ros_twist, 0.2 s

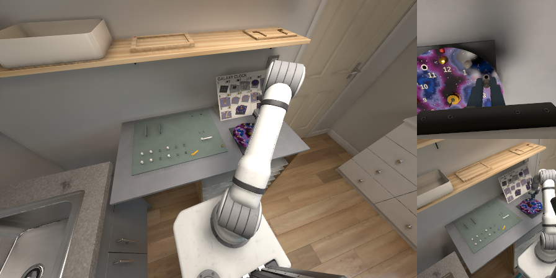R 498 -430 66, 1 -1 -100, -8 -100 0, 12. Base. Head -21 50. Camera -4 122 705, 60 -23 -76, -36 -93 0

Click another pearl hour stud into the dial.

twist: {linear: {x: 0.005, y: 0.002, z: -0.027}, angular: {x: 0.00, y: 0.00, z: 0.00}}
gripper: {position: 0.000}
cmd_vel: {linear: {x: 0.000, y: 0.000}, angular: {z: 0.00}}
head: {pan: 0.00, tilt: 0.00}
